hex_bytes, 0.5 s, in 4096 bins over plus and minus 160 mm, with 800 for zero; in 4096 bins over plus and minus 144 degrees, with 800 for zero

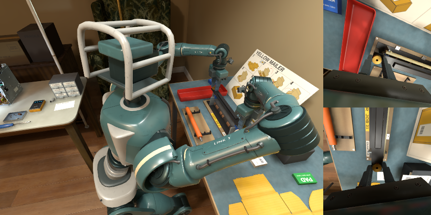R 341 557 510, 1 100 0, 90 -1 44, 28. L 287 557 807, 1 100 0, 30 0 -95, 28. Base. Camera 679, -2 66 75, 100 3 0

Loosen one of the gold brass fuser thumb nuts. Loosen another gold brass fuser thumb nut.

7F680280280380349DD288017FE7FC8017FF49CD0F800800800
